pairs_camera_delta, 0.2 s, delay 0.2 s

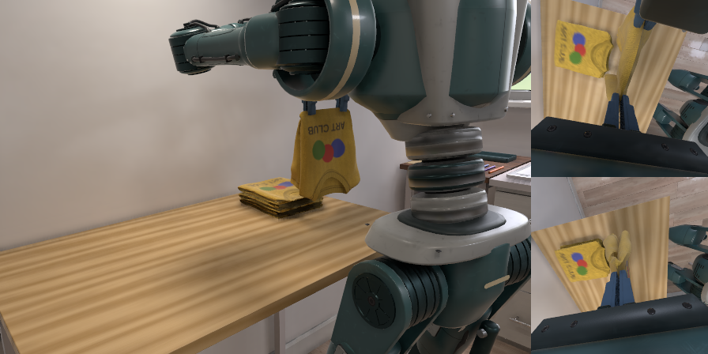R 203 -187 1114, -6 98 20, 67 18 -72, 3. L 110 -168 1041, 5 95 32, 66 21 -72, 5. Base. Camera 1186, -2 -97 -23

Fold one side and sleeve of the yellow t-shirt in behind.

R: position x=+0 y=+19 z=+5 rotation rx=+0.0 ry=+0.1 rz=+0.0 grip=+1 | L: position x=+1 y=+19 z=+5 rotation rx=+0.0 ry=+0.2 rz=+0.0 grip=+1 | base forward=+0 left=+0 turn_left=+0.0
